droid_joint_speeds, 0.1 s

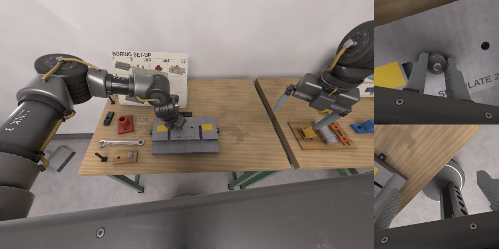R joints 155 57 -138 143 -72 27 -154, 334 -373 313, 1 0 -100, -64 -77 -1, 110. L joints 87 5 -109 97 -62 -18 -35, 505 -3 63, 22 -16 -96, -58 -82 1, 25. Torso joints 840. Base. Camera 121 -9 644, 55 -6 -83, -12 -99 0

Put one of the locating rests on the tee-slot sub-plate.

[-0.01, -0.01, 0.00, -0.01, 0.00, 0.00, 0.00, 0.00, -0.01, 0.01, 0.00, -0.01, 0.02, -0.01, -0.02, 0.67, 0.000, 0.000, 0.000, 0.00]
